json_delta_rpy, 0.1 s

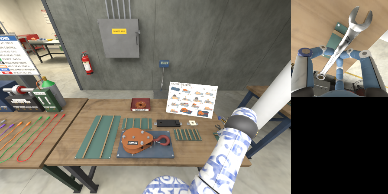R 483 -442 35, 2 0 -100, -2 -100 0, 12, tips 0 -23 133, 5 6 132, -9 6 131. Base. Camera 27 150 745, 80 0 -60, -1 -100 0

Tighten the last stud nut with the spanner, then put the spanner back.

{"arm": {"position": {"x": 0.0, "y": -0.3, "z": 9.9}, "grip": 0.00}}
